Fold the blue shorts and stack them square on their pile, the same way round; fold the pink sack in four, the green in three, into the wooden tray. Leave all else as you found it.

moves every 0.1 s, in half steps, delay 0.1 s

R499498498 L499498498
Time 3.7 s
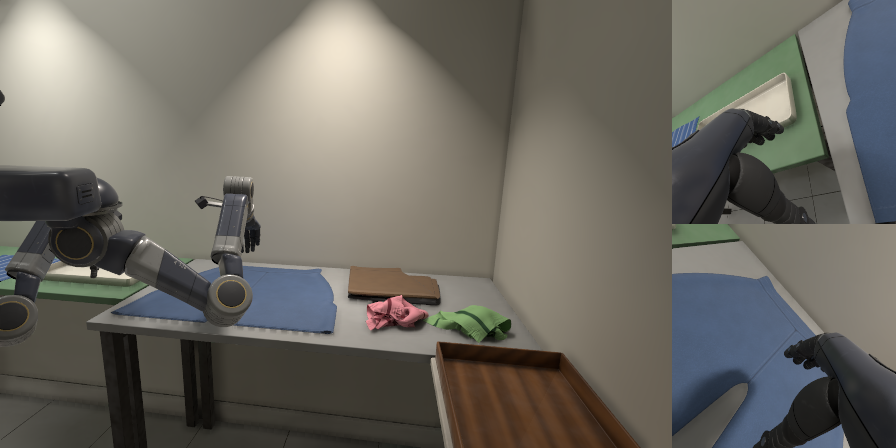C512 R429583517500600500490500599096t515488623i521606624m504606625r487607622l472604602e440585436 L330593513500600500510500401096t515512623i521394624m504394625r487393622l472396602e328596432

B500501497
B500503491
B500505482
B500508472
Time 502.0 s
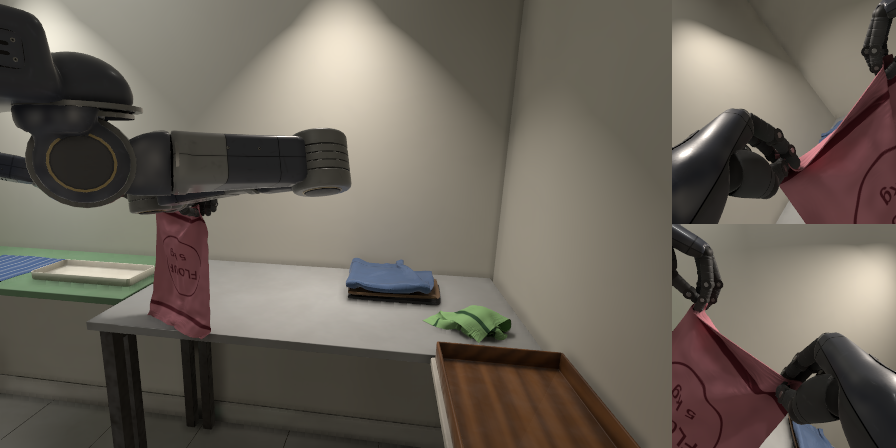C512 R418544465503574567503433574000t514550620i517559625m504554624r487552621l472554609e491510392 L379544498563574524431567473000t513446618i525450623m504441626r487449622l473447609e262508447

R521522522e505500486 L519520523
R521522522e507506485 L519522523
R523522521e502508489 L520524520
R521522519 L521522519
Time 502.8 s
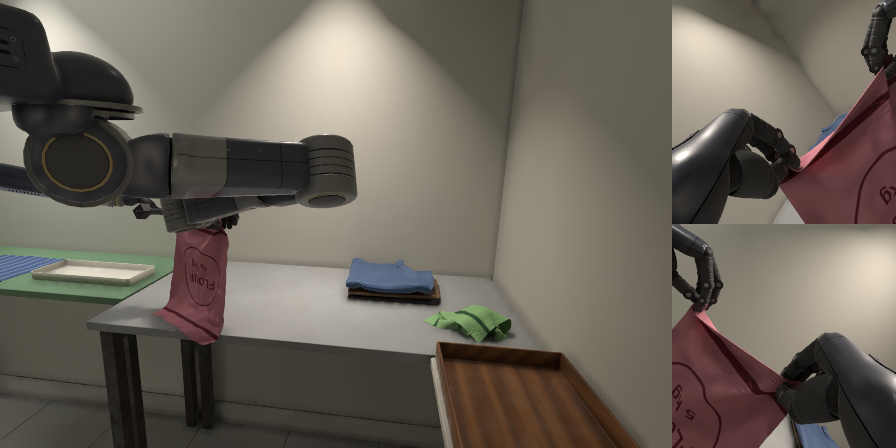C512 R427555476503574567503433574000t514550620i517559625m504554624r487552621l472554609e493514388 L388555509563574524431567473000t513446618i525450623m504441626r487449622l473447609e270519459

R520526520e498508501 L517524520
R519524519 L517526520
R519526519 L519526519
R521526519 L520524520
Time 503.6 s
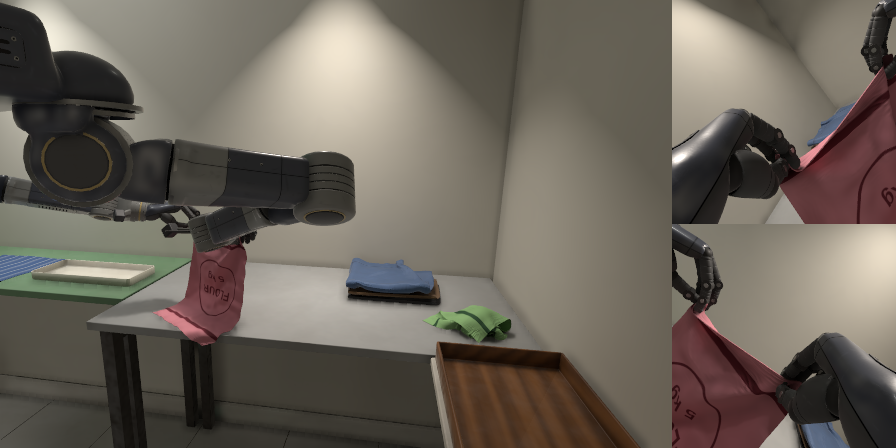C512 R435567486503574567503433574000t514550620i517559625m504554624r487552621l472554609e492520387 L397567519563574524431567473000t513446618i525450623m504441626r487449622l473447609e281529466

R517528517e495518504 L517528520
R519528519 L519526519
R520526520 L519526519
R519524519 L519524519
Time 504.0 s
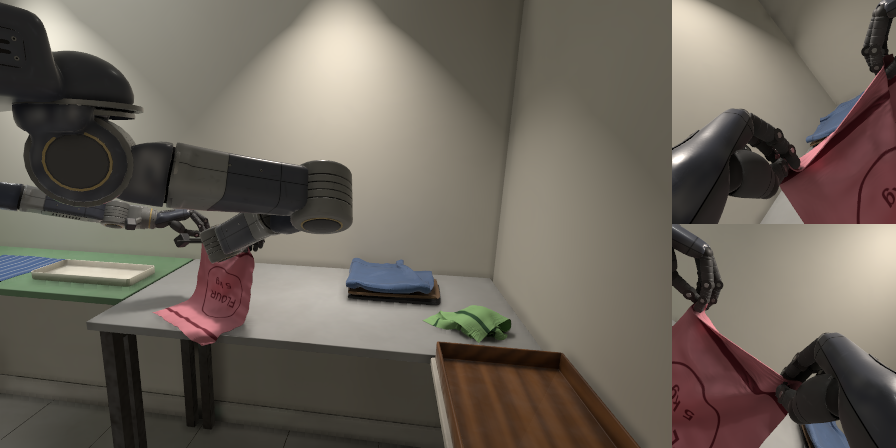C512 R440573491503574567503433574000t514550620i517559625m504554624r487552621l472554609e491524388 L401573523563574524431567473000t513446618i525450623m504441626r487449622l473447609e286534468

R519522519 L518522521
R520520520 L518522521
R521518522e494510509 L521520522
R522516523e494508512 L522514523
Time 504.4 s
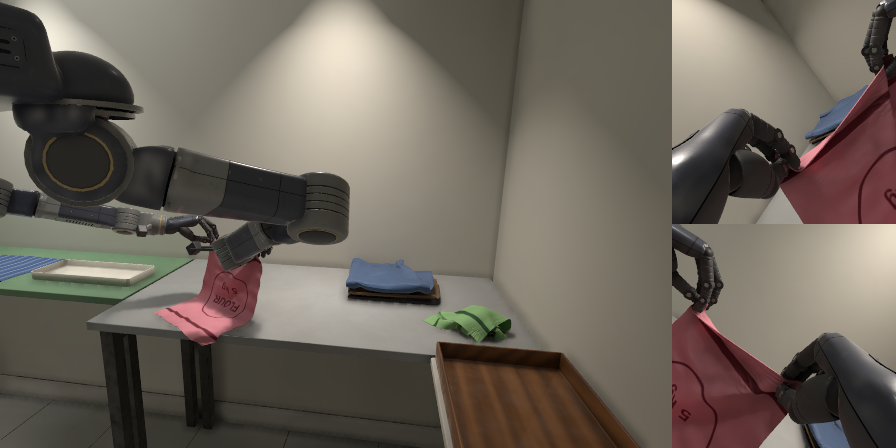C512 R444579496503574567503433574000t514550620i517559625m504554624r487552621l472554609e490527389 L406579529563574524431567473000t513446618i525450623m504441626r487449622l473447609e293537471

R522514523e494510509 L522512523
R520510520e494508509 L520510520
R517508517 L517508517
R514504512 L512504513
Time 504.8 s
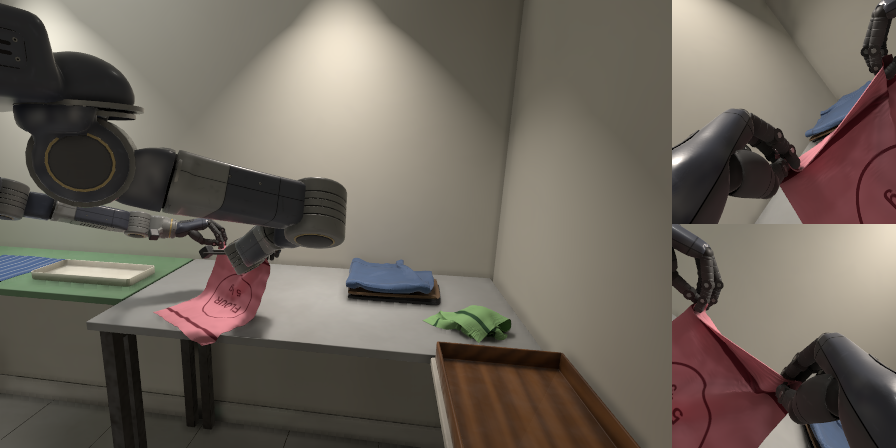C512 R448582501503574567503433574000t514550620i517559625m504554624r487552621l472554609e489529390 L410582534563574524431567473000t513446618i525450623m504441626r487449622l473447609e300538474

R509502509 L507502510
hold
L500498500
R500498497
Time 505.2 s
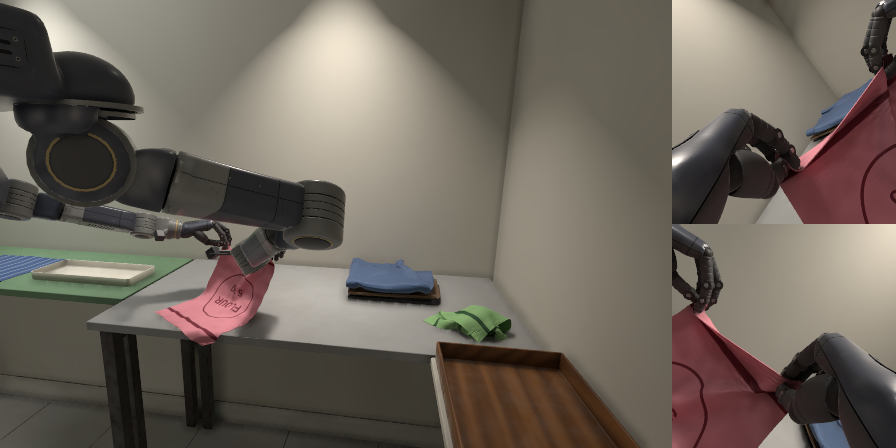C512 R450582503503574567503433574000t514550620i517559625m504554624r487552621l472554609e489530391 L412582536563574524431567473000t513446618i525450623m504441626r487449622l473447609e302538475

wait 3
R502498499 L500498500
R501498502 L501498502
R505498504 L502498503
R506498505 L506498505
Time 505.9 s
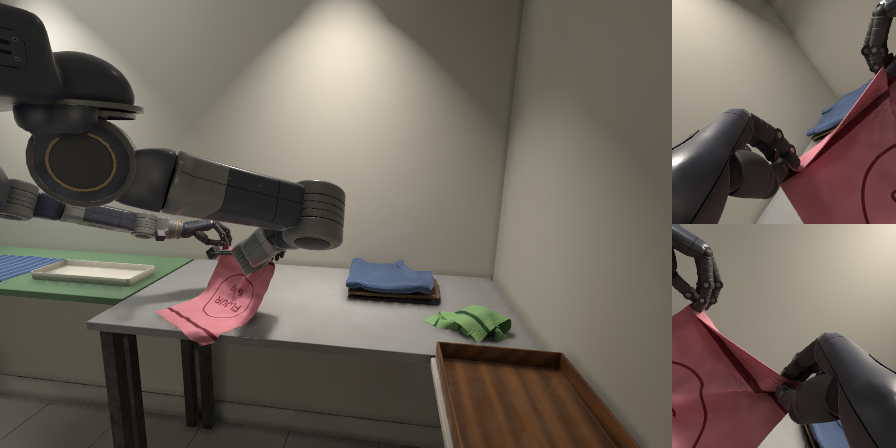C512 R451582504503574567503433574000t514550620i517559625m504554624r487552621l472554609e489530391 L412582537563574524431567473000t513446618i525450623m504441626r487449622l473447609e303538475

R509498509 L508498507
R510498510 L507498510
R510500510 L507498510
R510500510502500499500e495500511 L507500510
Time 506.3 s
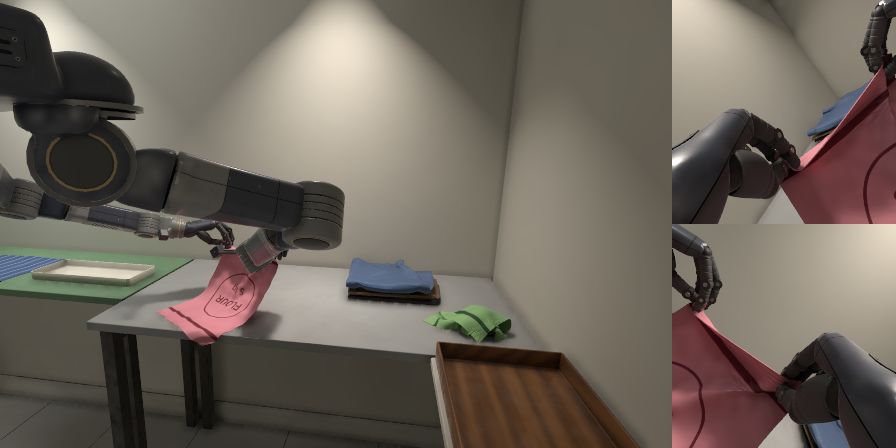C512 R453582506503574567503433574000t514550620i517559625m504554624r487552621l472554609e488530391 L414582539563574524431567473000t513446618i525450623m504441626r487449622l473447609e305538476

R510498510 L509500509501498502500
R510498510 L509500509
R509498509 L506498508
R506498505 L505498506
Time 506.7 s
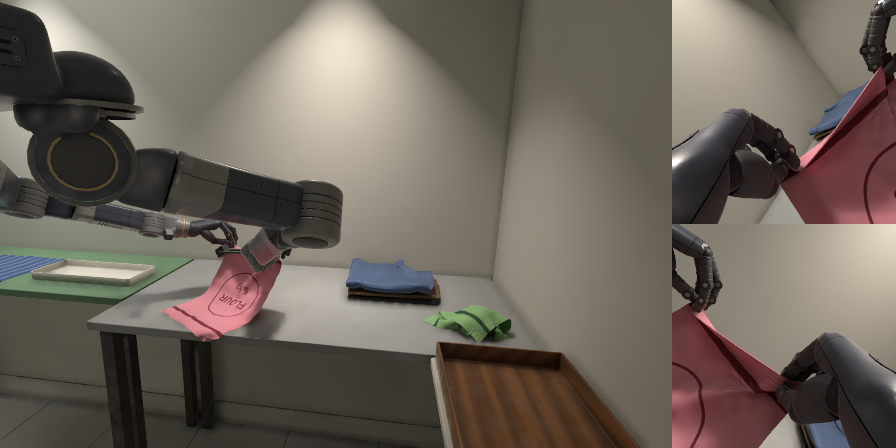C512 R455583509503574567503433574000t514550620i517559625m504554624r487552621l472554609e488530393 L416583541562574525431567473000t513446618i525450623m504441626r487449622l473447609e308537477

R505498504 L505498504
R504498502 L502498503
hold
hold
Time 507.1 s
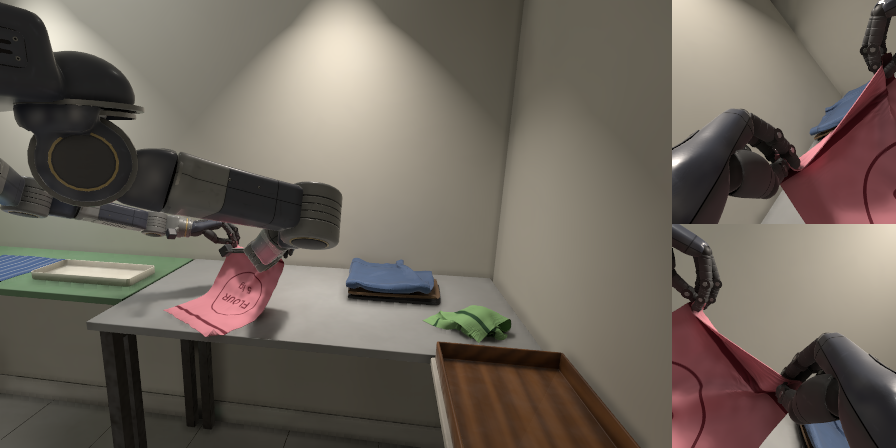C512 R456583510503574567503433574000t514550620i517559625m504554624r487552621l472554609e488530393 L417583543562574525431567473000t513446618i525450623m504441626r487449622l473447609e310537478

hold
hold
hold
L498498497
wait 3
R495498494 L495500494498500501500
R492498489498500501500 L489500488
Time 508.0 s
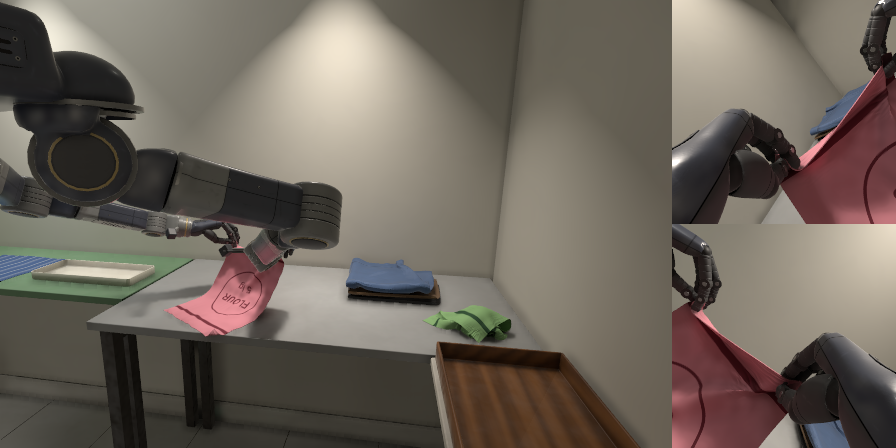C512 R456583510503574567503433574000t514550620i517559625m504554624r487552621l472554609e488530393 L416583542562575525430566473000t513446618i525450623m504441626r487449622l473447609e309537478

R488500484496498501500 L485500483498502501500
R485502479496498501500 L483502477500502503500
R481506474496498501500 L479504475500502503500
R480508473e503494498 L477508472498502504500
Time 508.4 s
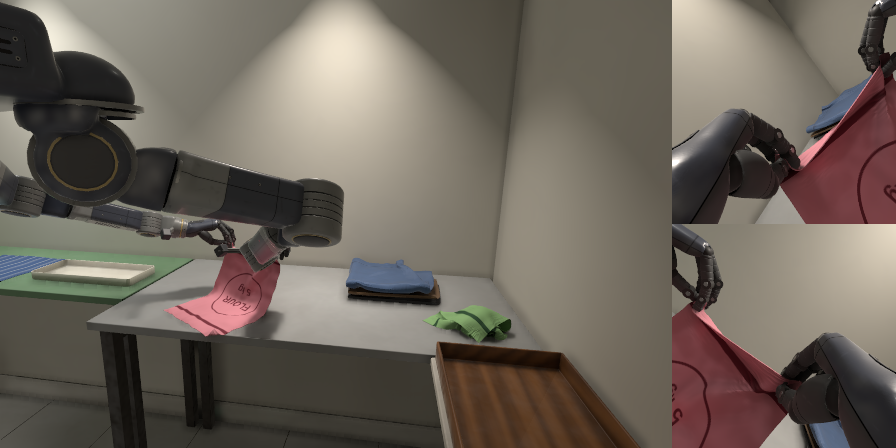C512 R452584505501576565502435576000t514550620i517559625m504554624r487552621l472554609e489529392 L412584537561576523429565473000t513446618i525450623m504441626r487449622l473447609e304537476

R477510472 L474512472
R476512471 L474512472
R476516471 L476516471
R479520471 L477520472
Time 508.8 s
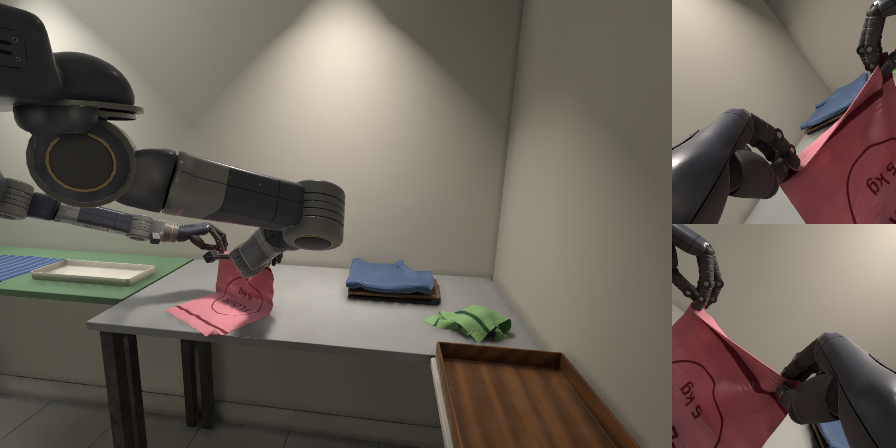C512 R447587500501576565502435576000t514550620i517559625m504554624r487552621l472554609e489531390 L407587532560577523428564473000t513446618i525450623m504441626r487449622l473447609e298539473

R480520473 L477520472
R478520474e496514495 L480520473
R478522474 L479522475
R479526475 L479524475
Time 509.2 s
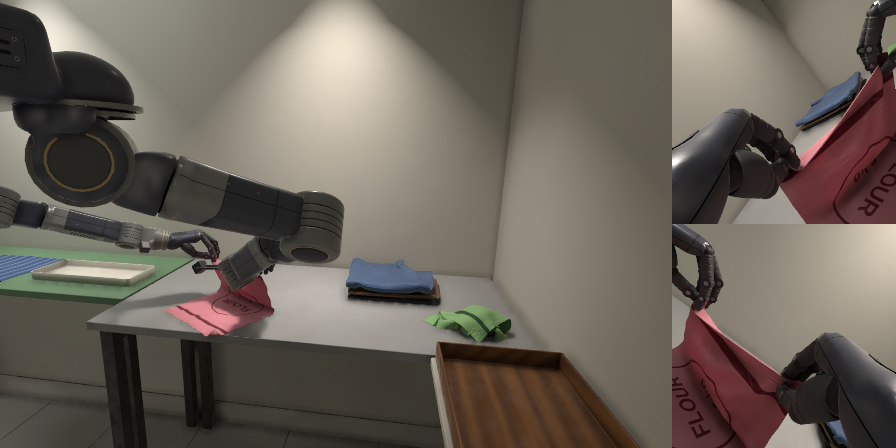C512 R443591494501576565502435576000t514550620i517559625m504554624r487552621l472554609e488535388 L403592526560577523428564473000t513446618i525450623m504441626r487449622l473447609e293543468

R482526476 L479526475
R481526474 L481526474
R482524476 L482526476
R482526476e493516498 L481526477
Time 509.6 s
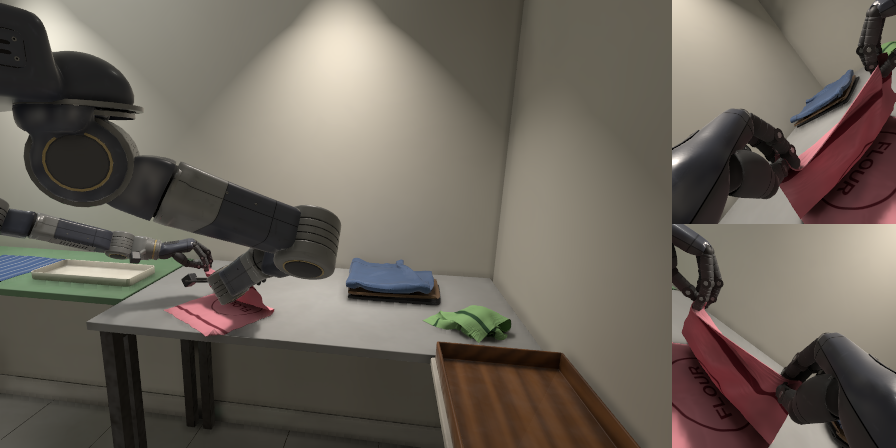C512 R439597489501576565502435576000t514550620i517559625m504554624r487552621l472554609e486540385 L399598521560577523428564473000t513446618i525450623m504441626r487449622l473447609e290547463

R479526475 L479526475
R479526475 L479524475
R481524474 L481524474
R482524476 L481524474
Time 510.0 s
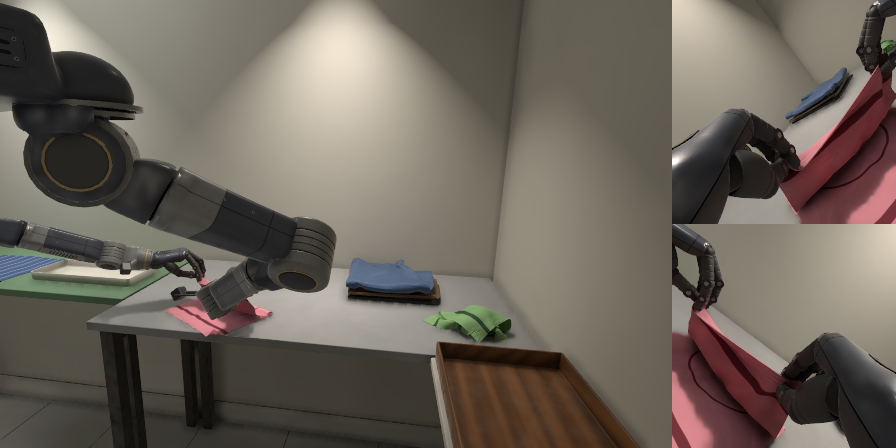C512 R434604483501576565502435576000t514550620i517559625m504554624r487552621l472554609e485545384 L394604515560577523428564473000t513446618i525450623m504441626r487449622l473447609e287551458

R481524474 L479524475
R481522474 L479522475
R478522474 L479522475
R478522474e492512499 L479522475
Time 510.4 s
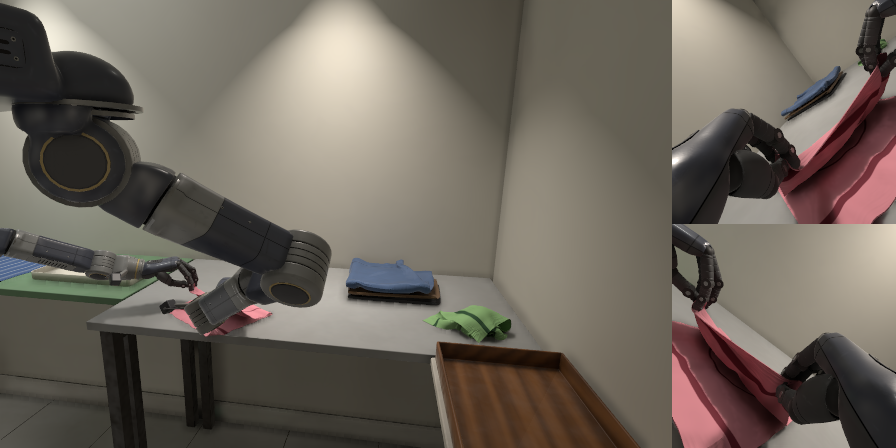C512 R430609478501576565502435576000t514550620i517559625m504554624r487552621l472554609e482549382 L390610510560577523428564472000t513446618i525450623m504441626r487449622l473447609e285554452

R482518476 L482518476
R486514481 L485514479
R489512485 L488512484
R495508489 L493508490
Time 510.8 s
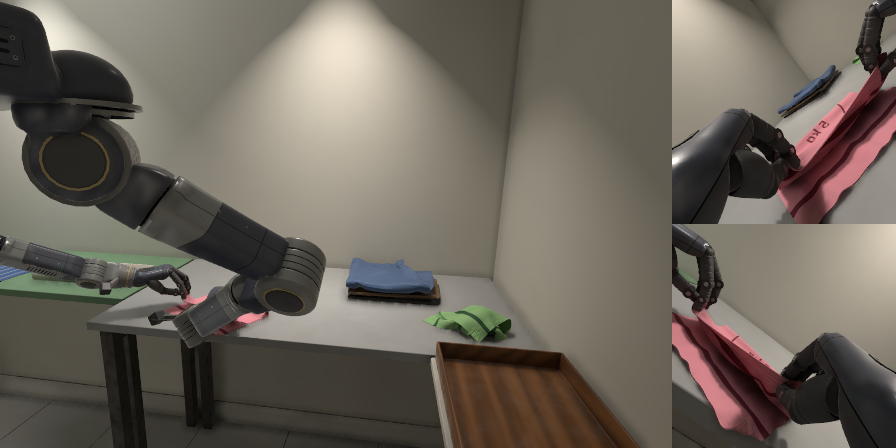C512 R427612475501576565502435576000t514550620i517559625m504554624r487552621l472554609e481551381 L387613507560577523428564473000t513446618i525450623m504441626r487449622l473447609e283556447

R497504492 L496502495
L498500497
hold
hold
R500498500496500501500
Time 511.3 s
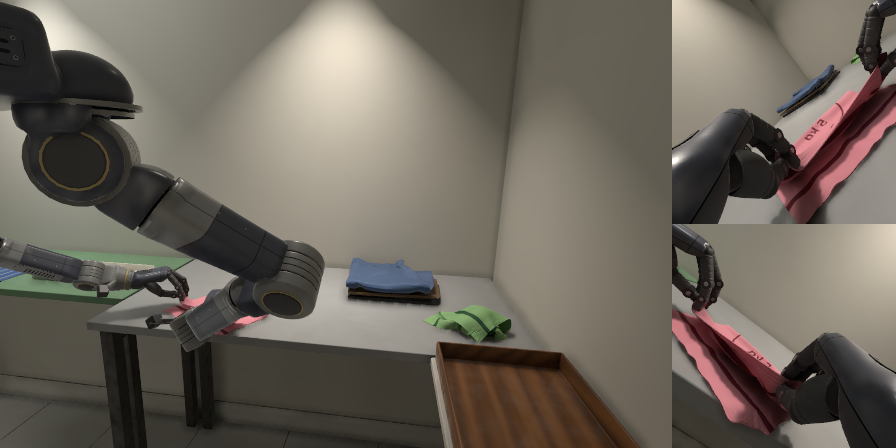C512 R426613474501576565502435576000t514550620i517559625m504554624r487552621l472554609e480552381 L387613506560577523428564473000t513446618i525450623m504441626r487449622l473447609e283556447

R500500500493500500500 L500498500500502503500
R501500502490500500500 L500498500498502507500
R501500502486500501500 L500500497497502510500
R501500502483500500500 L499500498495500511500
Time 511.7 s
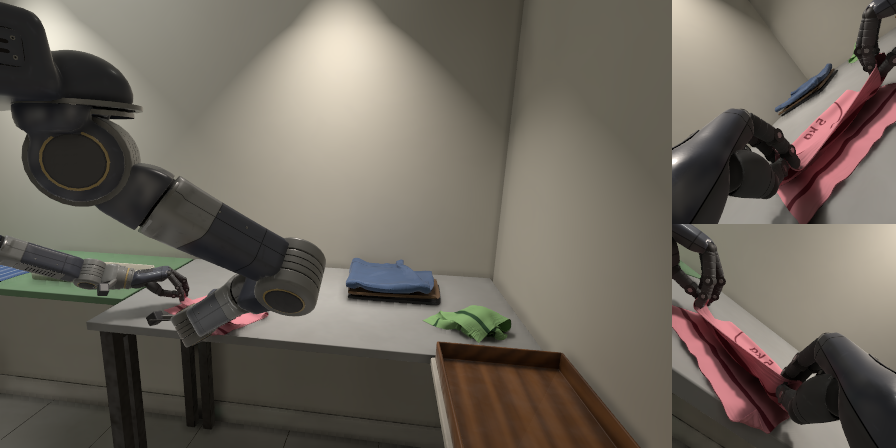C512 R427613474501580559502441580000t514550620i517559625m504554624r487552621l472554609e482550383 L387613506558579521426561473000t513446618i525450623m504440626r487449622l473447609e282554450

R501502502480498500500 L500500500497502512500
R501502502480498500500 L500502497495502514500
R501502502480500500500 L500504497495502514500
R500504500481500501500 L500502497495502516500
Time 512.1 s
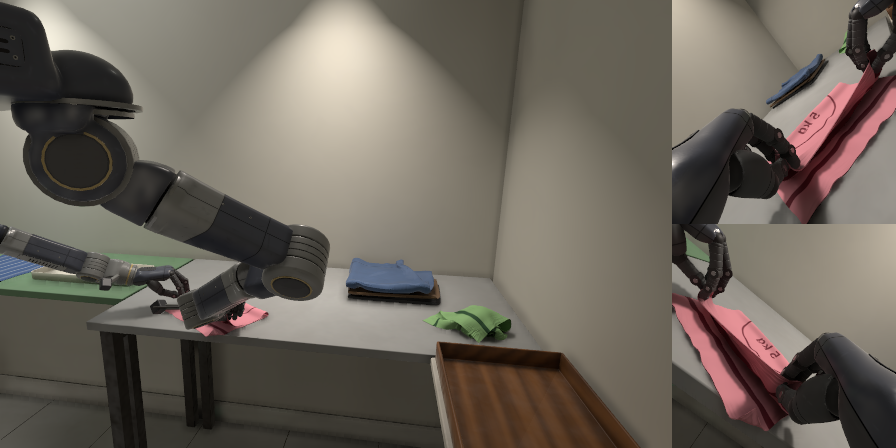C512 R427614475501589545501455589000t514550620i517559626m504554624r487552621l472554609e483545388 L386614506549585517420552471000t513446618i525450623m504440626r487449622l473447609e282548456

R500504500481498501500 L500502497495502516500
R500504500483498500500 L500502497495502516500
R500504500483498500500 L499504496495502516500
R498504497483498500500 L498504494496502518500
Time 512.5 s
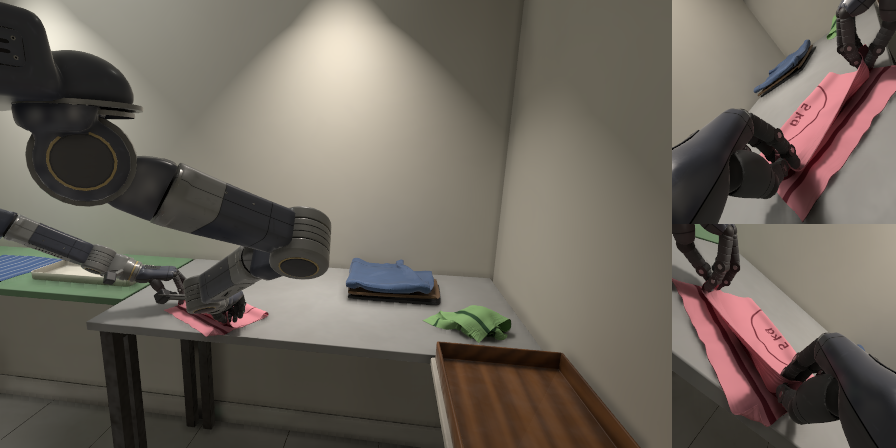C512 R427616475500594533500467594000t514550620i517559626m504554624r487552621l472554609e484538394 L386616505538592512413540470000t513446618i525450623m504440627r487449622l473447609e284538465

R495504496484500499500e497466540 L498504494496502518500
R494504495487500499500 L498504494495502516500
R494504492489498498500 L497502492495502514500
R495502494492498499500 L496502495497502510500
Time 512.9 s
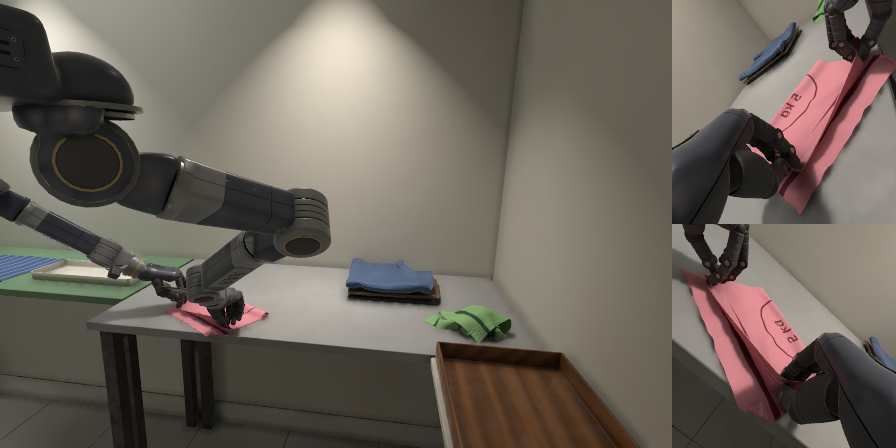C512 R426617474500597524500476597000t514550620i517559626m504554624r487552621l472554609e483532400 L385617504528596509409529470000t513446618i525450623m504440627r487449622l473447609e289529472

R496502495494500499500 L498502497499502508500
R499500496497500500500
hold
R500500497
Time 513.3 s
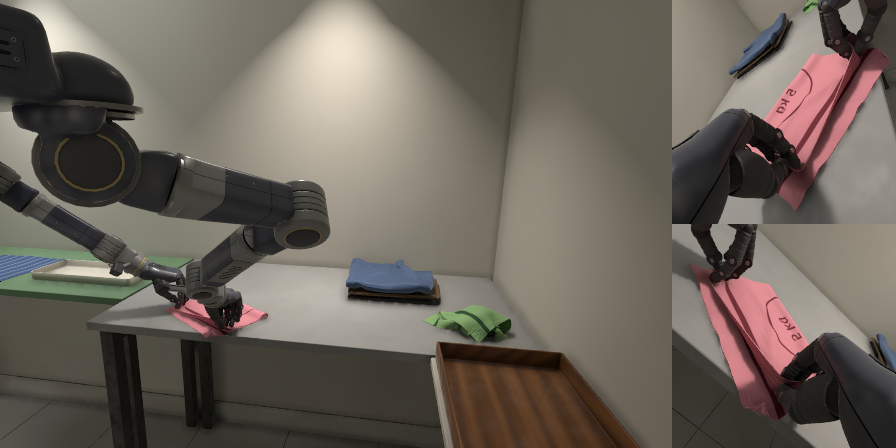C512 R425618473500598520499480598000t514550620i517559626m504554624r487552621l472554609e483531402 L385617504523597507408524471000t513446618i525450623m504440627r487449622l473447609e291526474

hold
hold
R500500497498500501500
L499498498500500503500t506482489
R499498498t504516492i502482493m501495498r500501500l500501500 Lt505489494i495508496m500511495r500499500l500499500
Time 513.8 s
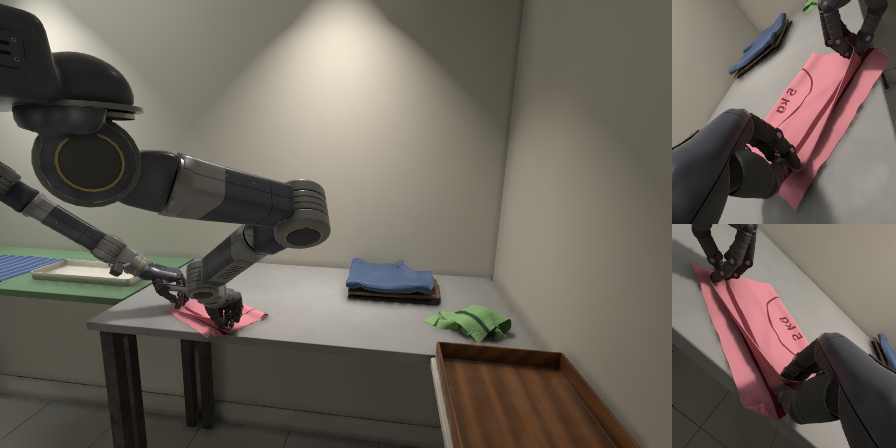C512 R425618473500598520499480598000t514550620i517559626m504554624r487552621l472554609e483531402 L385617504523597507407524471000t513446618i525450623m504440627r487449622l473447609e292525475

Rt502499500i503492497m500501500r500505500l500505500 L500498497500500503500t503506502i496500500m500505497r500495500l500495500
R499498496497500500500t501486504i503499499m500504501r500507500l501506500 L500498497499500506500t502518506i497493502m500501499r500493500l500494500
R499498496t500483504i502500499m500506501r500507500l501506500 L500496497498500507500t504521507i499491502m501500499r500493500l500494500
R498498497498500501500t500482504m500506501l500505500 L499496496499500506500t505523506i498490501m501500498r500495500l500495500
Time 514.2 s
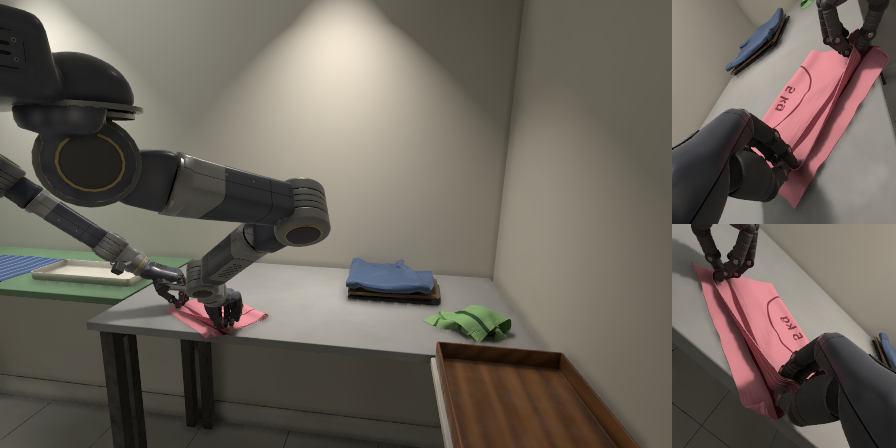C512 R425618473500598518499482598007t515536624i521559625m504559625r487559621l473560609e483530403 L385617504519598506406520470006t514463624i522442625m504441626r487441622l473440609e294522477

R499498498498500501500t500492501i500503500r500503500l500504500 L499498496498500504500t503512502m500498499r500497500l500496500
Rt500498500m500501500 L500498497t500503500i499498500l500497500
R500498497t500501500l500501500 L500498497500500503500t499498499
R498498494497500500500 L498498497501500504500i501501500
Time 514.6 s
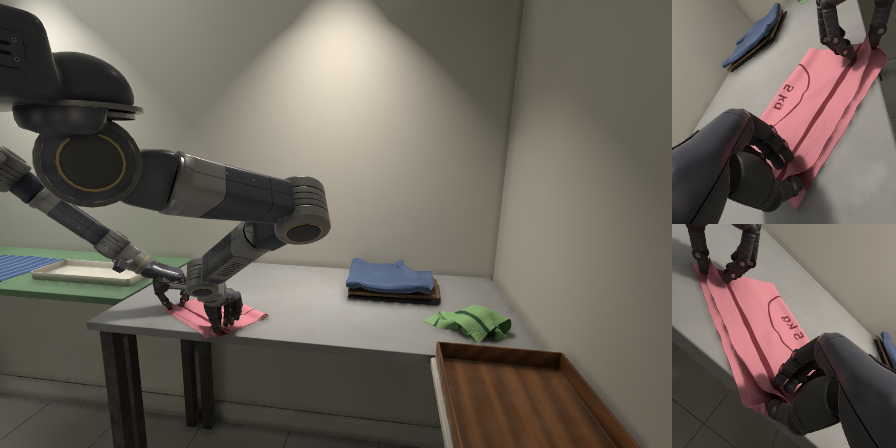C512 R425617473499598518499482598015t515532624i521561625m504561625r487561621l473563609e483530403 L384617503517598505406517470016t515469625i520438625m504439625r487439622l472437609e296519478

R497498492t500501500 L496498498499500506500t500498500
R496498491496500501500 L493498498499500506500t500499500
R493500488493502500500 L492498499498500507500
R492500486493500500500 L489500495496500508500
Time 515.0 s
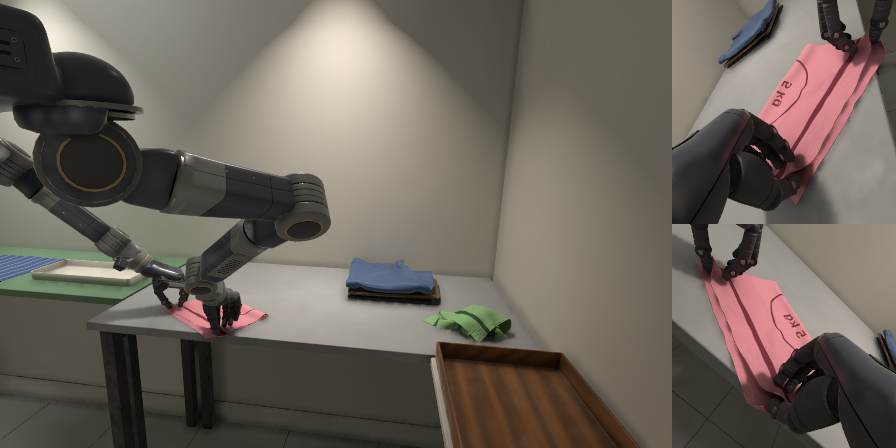C512 R424617471499599514499486599014t515532624i521561625m504561625r487561621l473563609e482528405 L383617503512599504406513470013t515467624i521439625m504439625r487439622l472437609e299515480

R493498483492500499500 L486498498497500510500
R496498481490500500500 L485498496497500510500
R497498480490500500500e496476515 L483498497499500508500
R497500480490500500500 L482500496499500508500
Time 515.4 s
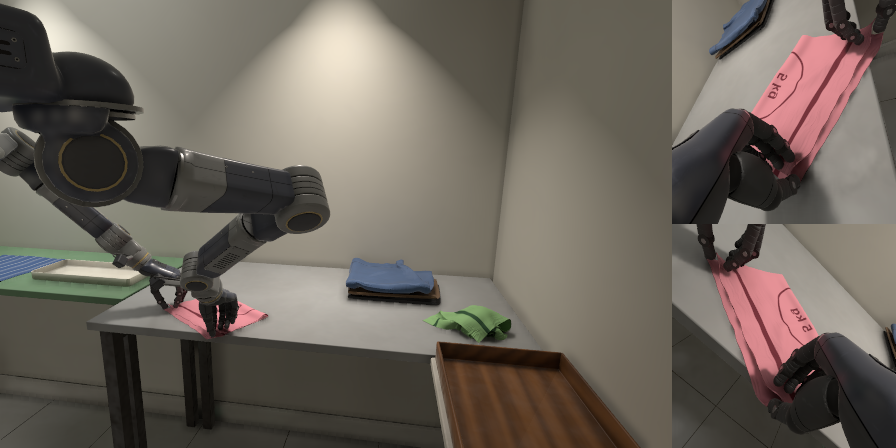C512 R423617467500600507499493600014t515532624i521561625m504561625r487561621l473563609e482524407 L379617503506600502405506470013t515467624i521439625m504439625r487439622l472437609e302509481

R496500481491500501500 L482500496498500507500
R497502480493500500500 L482500496499500506500
R500502480494500499500 L482500493498500504500
R499506481 L481500494
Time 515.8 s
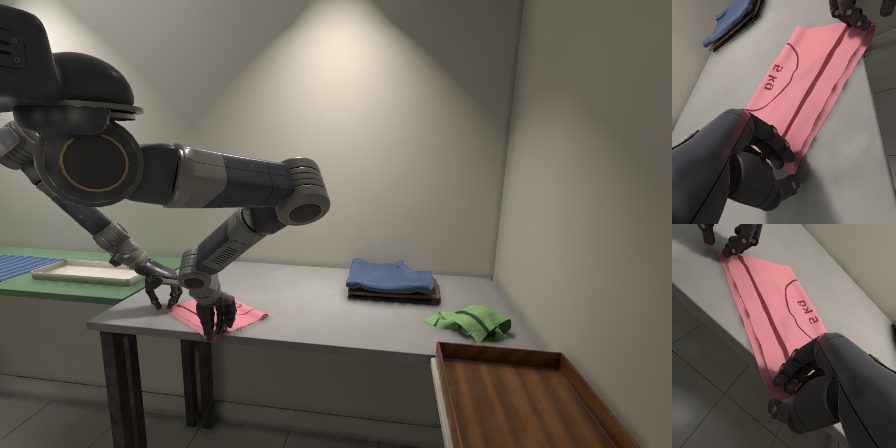C512 R422618463500600501499499600014t515532624i521561625m504561625r487561621l473563609e481522408 L375617502501600500405501470013t515467624i521439625m504439625r487439622l472437609e303506482

R499508481 L482498496500500503500
R497506480498500501500 L482498496
R499502478 L484498495r500499500
R501500477502500499500 L482498496502498499500
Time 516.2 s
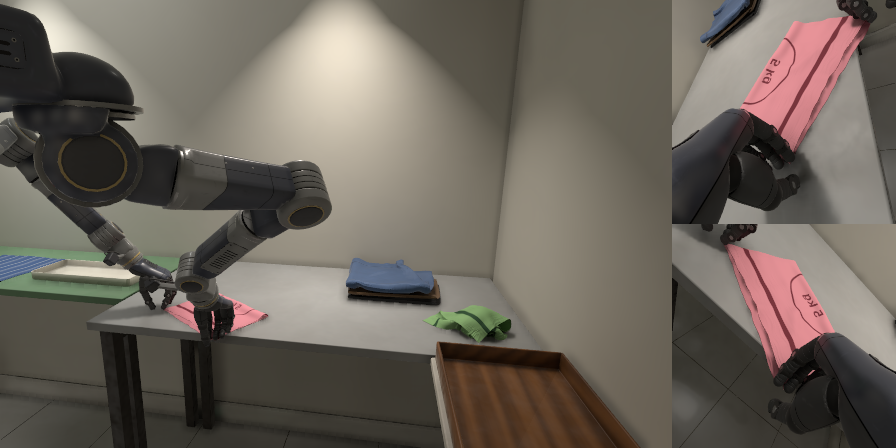C512 R422619459499600500499500600014t515532624i521561625m504561625r487561621l473563609e483524406 L371617502500600500405500470013t515467624i521439625m504439625r487439622l472437609e301505481

R501500474e508504487 L482496496502496496500
R499500476504500499500e507508485 L484494495502496496500
R501498482506500501500t500499500i500501501m500501500r500501500l500501500 L486494495502496496500t500501500i500499500m500499500l500499500
R502496486 L491494494502496496500
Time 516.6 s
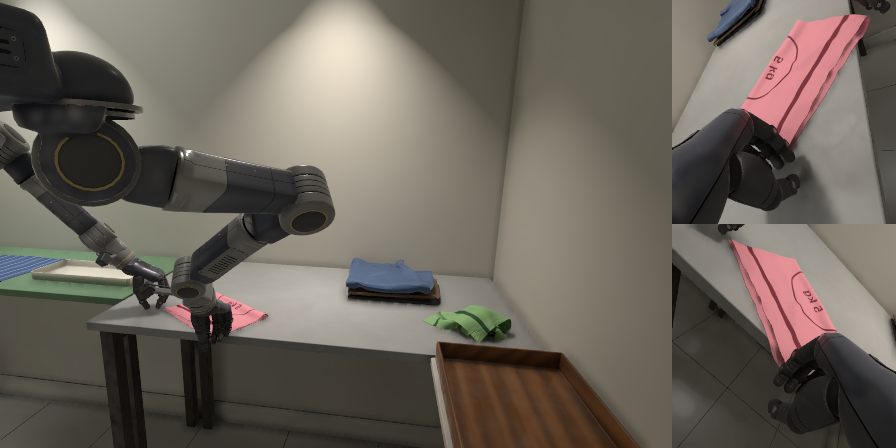C512 R422619454500600503499497600014t515532624i521562625m504561625r487562621l473564609e484526402 L368616501503600501406503467014t515468624i521439625m504439625r487438622l472436609e294506478

R505494489504498499500i500501500r500501500l500501500 L494492495501496494500t500501500r500499500l500499500
R504492492506498501500r500501500l500501500 L495488494501494494500t500501500l500499500
R504488492506498501500t500499500i500501500m500501500r500501500l500501500 L494486492502494496500t500501500i500499500m500499500r500498500l500499500
R507484492504496499500 L494484492502494496500
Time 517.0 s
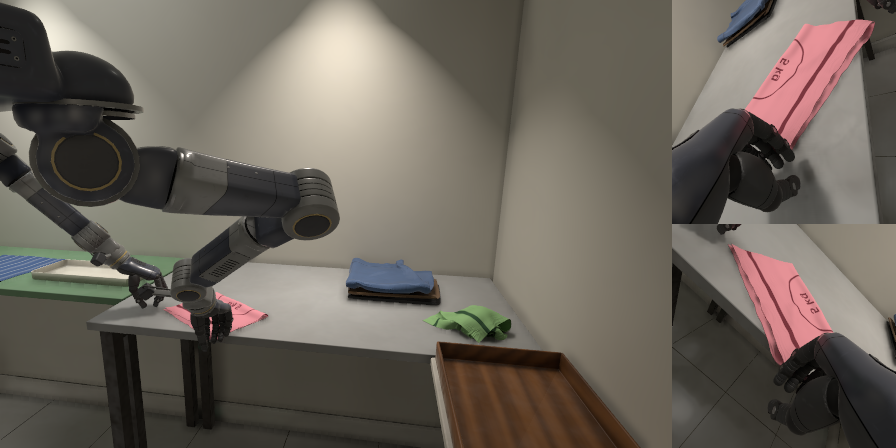C512 R423617453499600506498494600016t515531624i521563625m504562625r487563621l472565609e486526398 L367614500506600503407507463016t515469624i521438625m504438625r487437622l472435609e289508475

R508482494506494501500t500499500i500501500m500501500r500501500l500501500 L495484494502494496500t500501500i500498500m500498500l500499500
R508480494506492501500t500499500 L495482494502494496500
R511476495507492500500t500499500i500501500m500501500r500501500l500501500 L497480492502494493500t500501500l500499500
R508478494506494501500 L498482494502494493500
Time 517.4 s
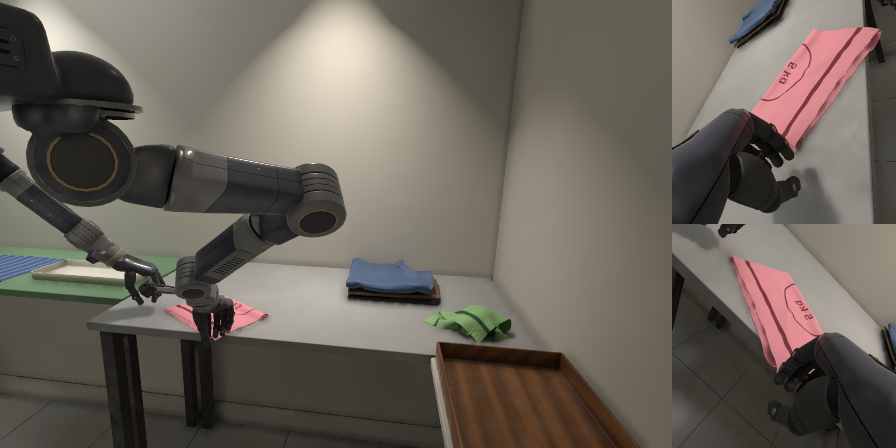C512 R425613452499599511492489599018t515530625i521564625m504563625r487564621l472566609e489523394 L366611499510599505409511459019t515470624i521436625m504436625r487436622l472434609e283508471

R506482495504494499500e509480491 L497484492502494496500
R505484496504494499500e503482498 L498488494500494497500
R503490498e505490494 L499492496
R503494498e502496496
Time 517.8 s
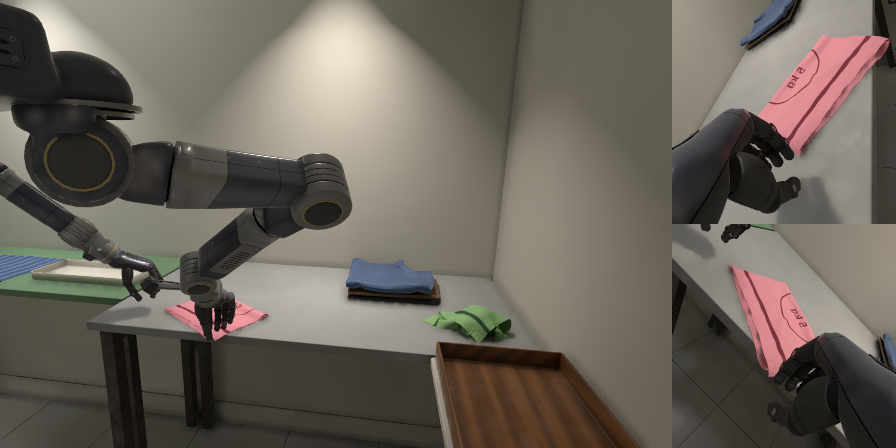C512 R426610452498599513489486598019t515530625i521564625m504564625r487564621l472566609e491520392 L366608498512599506411514456019t515470624i521436625m504436625r487436622l472434609e280509469

L499496498502500499500
hold
R499500498
L500500497
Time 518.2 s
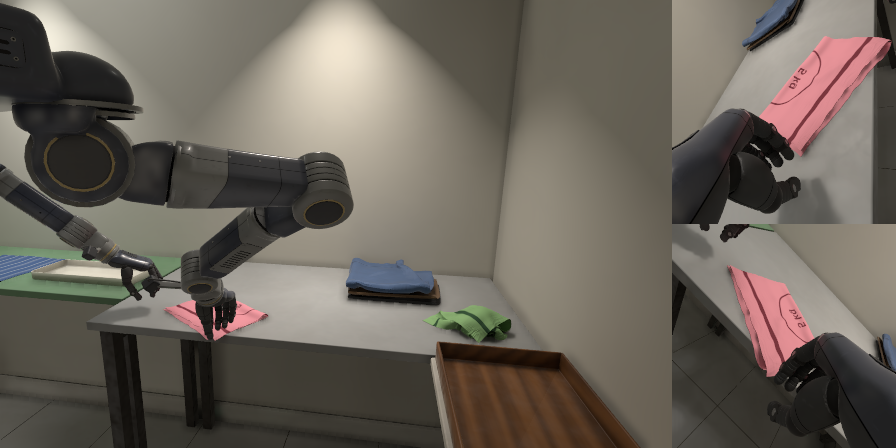C512 R426610452498599513489487598019t515530625i521564625m504564625r487564621l472566609e491520392 L366608498513599506412514456019t515470624i521436625m504436625r487436622l472434609e279509468

hold
L502500499
R500500500 L503500498
hold
hold
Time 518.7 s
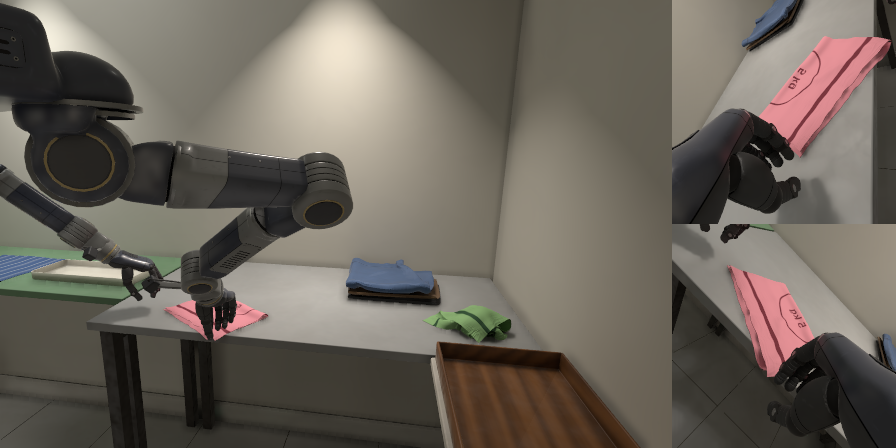C512 R426610452498599513489487598019t515530625i521564625m504564625r487564621l472566609e491520392 L366608498513599506411514456019t515470624i521436625m504436625r487436622l472434609e280510469

R500500497
hold
B500498503
B499492510
B498484521
L502498496 B497475533
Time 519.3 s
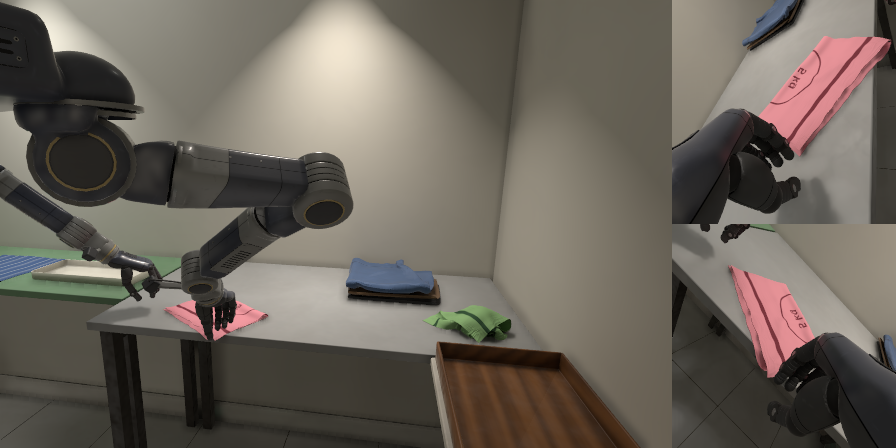C512 R426610452498599513487487598019t515530625i521564625m504564625r487564621l472566609e493520394 L365608497513599506412514454019t515470624i521436625m504436625r487436622l472434609e279510464

B497466543
B496459552
B496454560
B496449567
